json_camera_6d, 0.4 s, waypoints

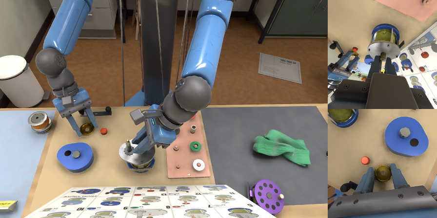R -251 60 674, 24 84 49, -79 46 -40, 44. L -68 99 563, -58 59 56, 22 78 -59, 18. Base. Camera 600, 4 -61 -79
{"right": {"position": [-0.251, 0.060, 0.674], "rotation": [0.558, 0.288, -0.778, -0.793, 0.460, -0.399], "gripper": 0.044}, "left": {"position": [-0.068, 0.099, 0.563], "rotation": [0.784, 0.218, 0.582, 0.219, 0.780, -0.586], "gripper": 0.018}, "base": [0.000, 0.000, 0.000]}

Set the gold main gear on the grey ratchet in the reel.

{"right": {"position": [-0.251, 0.051, 0.662], "rotation": [0.564, 0.290, -0.773, -0.790, 0.461, -0.403], "gripper": 0.042}, "left": {"position": [-0.057, 0.086, 0.554], "rotation": [0.784, 0.216, 0.582, 0.221, 0.779, -0.587], "gripper": 0.048}, "base": [0.000, 0.000, 0.000]}
